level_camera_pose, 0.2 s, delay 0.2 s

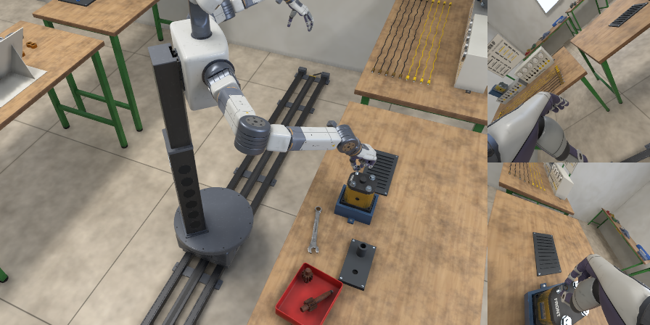R 385 1167 1069, 0 100 0, 91 0 41, 4, tips 16 34 124, 15 61 125, 6 45 63, -11 43 56, -22 41 51. L 254 1155 2055, 0 100 0, -92 0 39, 96, tips 15 10 123, 21 -103 125, 4 -104 126, -13 -104 122, -29 -103 103. Base. Camera 1372, -2 73 69, 100 3 0
R596792517500600500591500541004t500500500i500500500m500500500r500500500l500500500 L564789764500600500408500539096t500500500i500500500m500500500r500500500l500500500 B500500500

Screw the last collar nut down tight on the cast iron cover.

R596796517500600500591500541000t501514495i502487495
